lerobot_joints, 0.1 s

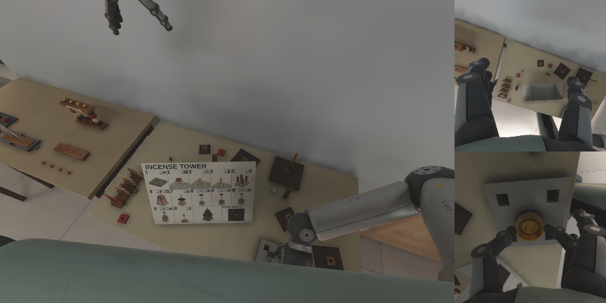R joints 60 35 -126 125 -56 -50 8, 192 -166 70, -1 -1 -100, -96 27 1, 46, tips 0 -33 145, 23 77 145, 0 30 146, -23 77 145. L joints 137 27 -135 69 -68 34 -141, 700 306 619, 34 0 -94, 0 -100 0, 126, tips 0 76 145, 23 -74 147, 0 -74 147, -23 -74 147. Torso joints 912. Base. Camera 127 8 848, 57 5 -82, 9 -100 0
{"right_j1.pos": 59.9, "right_j2.pos": 34.9, "right_j3.pos": -126.1, "right_j4.pos": 125.1, "right_j5.pos": -55.7, "right_j6.pos": -49.5, "right_j7.pos": 8.2, "right_grip.pos": 36, "right_thumb_x.pos": 0.0, "right_thumb_y.pos": -33.5, "right_thumb_z.pos": 144.9, "right_index_x.pos": 23.0, "right_index_y.pos": 77.4, "right_index_z.pos": 144.8, "right_middle_x.pos": 0.0, "right_middle_y.pos": 30.1, "right_middle_z.pos": 146.3, "right_ring_x.pos": -23.0, "right_ring_y.pos": 77.4, "right_ring_z.pos": 144.8, "left_j1.pos": 137.2, "left_j2.pos": 26.7, "left_j3.pos": -134.7, "left_j4.pos": 68.8, "left_j5.pos": -68.5, "left_j6.pos": 33.6, "left_j7.pos": -141.1, "left_grip.pos": 100, "left_thumb_x.pos": 0.0, "left_thumb_y.pos": 75.7, "left_thumb_z.pos": 144.9, "left_index_x.pos": 23.0, "left_index_y.pos": -74.0, "left_index_z.pos": 146.6, "left_middle_x.pos": 0.0, "left_middle_y.pos": -74.0, "left_middle_z.pos": 146.6, "left_ring_x.pos": -23.0, "left_ring_y.pos": -74.0, "left_ring_z.pos": 146.6, "t1.pos": 912.2, "forward.pos": 0.0, "left.pos": 0.0, "turn_left.pos": 0.0}

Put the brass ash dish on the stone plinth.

{"right_j1.pos": 59.5, "right_j2.pos": 35.1, "right_j3.pos": -126.1, "right_j4.pos": 124.4, "right_j5.pos": -54.6, "right_j6.pos": -49.3, "right_j7.pos": 6.8, "right_grip.pos": 25, "right_thumb_x.pos": 0.0, "right_thumb_y.pos": -22.0, "right_thumb_z.pos": 142.8, "right_index_x.pos": 23.0, "right_index_y.pos": 77.5, "right_index_z.pos": 144.7, "right_middle_x.pos": 0.0, "right_middle_y.pos": 14.2, "right_middle_z.pos": 142.3, "right_ring_x.pos": -23.0, "right_ring_y.pos": 77.5, "right_ring_z.pos": 144.7, "left_j1.pos": 137.2, "left_j2.pos": 26.8, "left_j3.pos": -134.7, "left_j4.pos": 68.8, "left_j5.pos": -68.4, "left_j6.pos": 33.5, "left_j7.pos": -141.1, "left_grip.pos": 100, "left_thumb_x.pos": 0.0, "left_thumb_y.pos": 75.7, "left_thumb_z.pos": 144.9, "left_index_x.pos": 23.0, "left_index_y.pos": -74.0, "left_index_z.pos": 146.6, "left_middle_x.pos": 0.0, "left_middle_y.pos": -74.0, "left_middle_z.pos": 146.6, "left_ring_x.pos": -23.0, "left_ring_y.pos": -74.0, "left_ring_z.pos": 146.6, "t1.pos": 912.2, "forward.pos": 0.0, "left.pos": 0.0, "turn_left.pos": 0.0}
